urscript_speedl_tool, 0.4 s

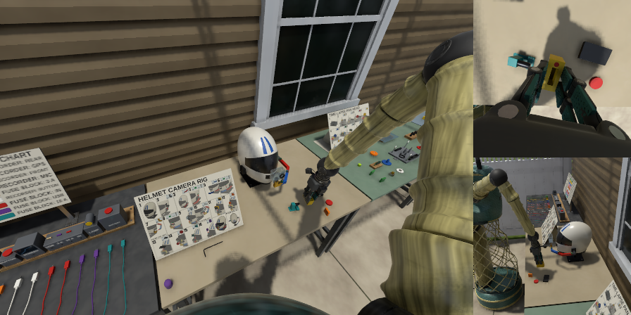R 380 766 607, -3 99 13, 98 0 19, 25. Base. Head -15 40. Camera 1684, 0 64 76, 100 0 0

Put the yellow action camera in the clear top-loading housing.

speedl(in_tool([0.000, 0.016, -0.187, -0.08, 0.45, -0.62]), a=5)
rq_move(210)
set_base([0.000, 0.000, 0.002])
set_head([0.00, 0.00])
